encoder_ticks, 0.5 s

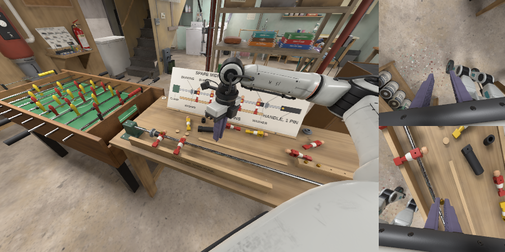R joints 89 62 -83 110 -88 96 34, 423 -294 973, -1 0 -100, 25 -97 0, 12. L joints 104 104 -97 130 -83 102 55, 239 418 965, -12 -5 -99, 47 -88 -1, 42. Torso joints 377. Base. Head -25 42. Camera 146 -35 1353, 67 -31 -67, -42 -91 0
3062,2751,1101,3304,1048,3143,2436,12,3232,3235,940,3533,1108,3206,2676,42,377,0,0,2048,1764,2525

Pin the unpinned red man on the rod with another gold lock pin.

3074,2474,1091,3075,1028,3140,2039,0,3232,3236,940,3533,1109,3207,2677,42,377,0,0,2048,1765,2525
